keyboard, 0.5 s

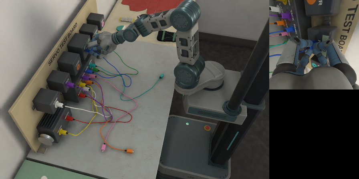R -218 880 1031, -82 54 20, -19 -57 80, 8, tips 0 -20 154, 8 0 152, 0 8 152, -19 0 154. Base. Camera 1932, 1 76 65, 100 -1 0

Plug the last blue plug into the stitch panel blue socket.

> d10 s2 j2 z8 thumb 0 -35 20 index 42 0 35 middle 0 41 35 ring -48 1 36
